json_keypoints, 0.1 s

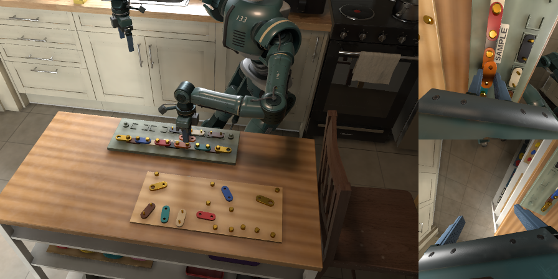R 525 -185 269, 0 0 -100, 0 100 0, 110. L 462 263 77, 1 1 -100, -65 -76 -1, 25. Base. Camera 838 1180 1043, -32 -63 -71, -89 46 0
{"right": {"points": [525.1, -184.8, 389.0, 525.1, -249.8, 269.0, 525.0, -119.8, 269.0]}, "left": {"points": [460.8, 262.4, 196.9, 447.4, 246.3, 76.6, 476.6, 280.3, 77.1]}, "base": [0.0, 0.0, 0.000]}

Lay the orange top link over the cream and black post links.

{"left": {"points": [440.7, 213.8, 195.9, 435.3, 206.4, 75.9, 447.8, 222.0, 76.0]}, "base": [-0.2, 0.0, 0.000]}
